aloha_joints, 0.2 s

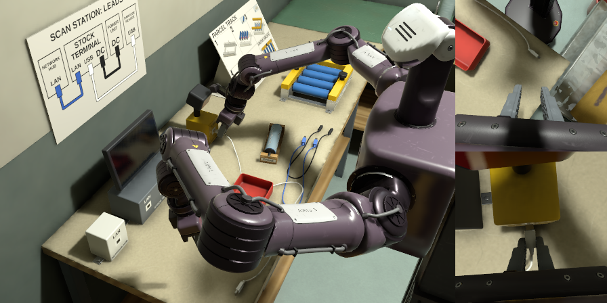R joints 94 45 -112 75 -54 -3 121, 644 -313 49, 34 0 -94, 0 -100 0, 15. L joints 130 51 -129 110 -78 35 -8, 411 245 185, -22 -13 -97, -51 86 0, 30. Torso joints 747. Base. Camera 54 849 1015, 34 -70 -63, -90 -44 0
[2.267, 0.895, -2.250, 1.919, -1.363, 0.609, -0.131, 0.27, 1.635, 0.790, -1.957, 1.305, -0.950, -0.047, 2.110, 0.13, 0.747, 0.000, 0.000, 0.000]

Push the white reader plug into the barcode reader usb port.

[2.265, 0.893, -2.251, 1.916, -1.362, 0.609, -0.133, 0.27, 1.631, 0.771, -1.954, 1.272, -0.950, -0.036, 2.101, 0.00, 0.747, 0.000, 0.000, 0.000]
